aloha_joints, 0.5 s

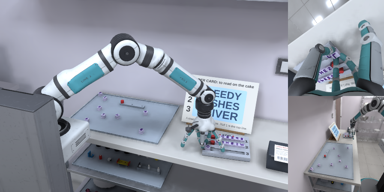R joints 55 52 78 -1 48 -60, 433 -529 42, 1 -4 -100, 99 10 0, 18, tips 0 -17 146, 89 -29 145, 9 14 146, -10 14 146, -89 -29 145. Torso joints 750. Base. Camera -716 -707 860, 83 34 -45, 37 -93 -2
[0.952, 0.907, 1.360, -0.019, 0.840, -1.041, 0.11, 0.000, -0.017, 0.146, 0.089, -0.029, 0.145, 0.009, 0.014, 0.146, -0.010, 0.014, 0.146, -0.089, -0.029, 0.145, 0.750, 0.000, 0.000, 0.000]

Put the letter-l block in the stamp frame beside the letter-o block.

[0.968, 0.969, 1.249, -0.011, 0.913, -1.066, 0.11, 0.000, -0.018, 0.146, 0.089, -0.029, 0.145, 0.009, 0.015, 0.146, -0.010, 0.015, 0.146, -0.089, -0.029, 0.145, 0.750, 0.000, 0.000, -0.001]
